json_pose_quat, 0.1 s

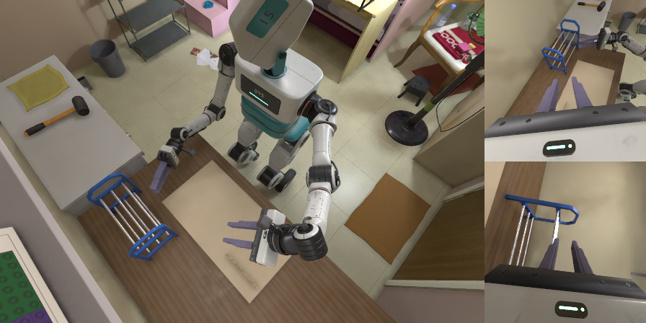R 680 -77 219, 90 44 -1, 0 1 100, 32. L 626 291 426, 31 -63 -71, -90 -45 0, 34. Base. Camera 697 390 1162, -32 -28 -91, -67 75 1
{"right": {"position": [0.680, -0.077, 0.219], "rotation": [0.376, 0.374, 0.603, 0.596], "gripper": 0.032}, "left": {"position": [0.626, 0.291, 0.426], "rotation": [0.201, 0.786, -0.487, 0.324], "gripper": 0.034}, "base": [0.000, 0.000, 0.000]}

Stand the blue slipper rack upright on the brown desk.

{"done": true}
